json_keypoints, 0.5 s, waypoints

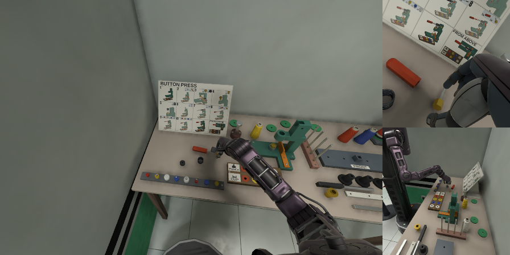R 500 -188 96, 6 23 -97, 97 -26 0, 27, tips 13 12 104, 13 66 106, 5 37 62, -8 33 55, -18 32 50. Base. Camera 128 -14 700, 66 -9 -74, -14 -99 0
{"arm": {"points": [492.8, -216.1, 212.7, 477.2, -182.4, 96.2, 522.2, -194.5, 96.0], "thumb": [13.1, 12.2, 104.4], "index": [12.7, 66.2, 105.8], "middle": [5.0, 36.5, 61.9], "ring": [-8.4, 33.5, 55.2], "little": [-18.1, 32.4, 50.2]}, "base": [0.0, 0.0, 0.000]}

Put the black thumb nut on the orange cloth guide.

{"arm": {"points": [510.4, -63.2, 219.8, 486.2, -64.5, 100.0, 530.4, -48.9, 100.1], "thumb": [13.2, 12.2, 104.4], "index": [12.7, 66.7, 105.7], "middle": [4.8, 36.6, 61.7], "ring": [-8.4, 33.5, 55.3], "little": [-17.5, 32.5, 49.5]}}
